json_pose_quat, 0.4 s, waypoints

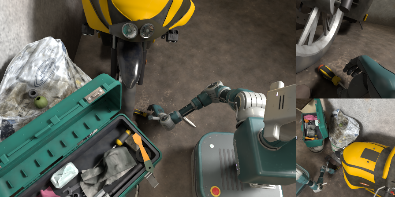R 469 -367 62, 50 -10 -86, 3 -99 13, 43, tips 15 18 124, 21 76 125, 4 76 125, -12 77 122, -28 79 109. Camera 434 270 1361, 3 -50 -86, -100 -7 0
{"arm": {"position": [0.469, -0.367, 0.062], "rotation": [0.060, 0.964, 0.030, 0.259], "gripper": 0.043, "thumb": [0.015, 0.018, 0.124], "index": [0.021, 0.076, 0.125], "middle": [0.004, 0.076, 0.125], "ring": [-0.012, 0.077, 0.122], "little": [-0.028, 0.079, 0.109]}}

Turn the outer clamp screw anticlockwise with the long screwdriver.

{"arm": {"position": [0.469, -0.368, 0.059], "rotation": [0.060, 0.963, 0.031, 0.259], "little": [-0.028, 0.079, 0.110]}}
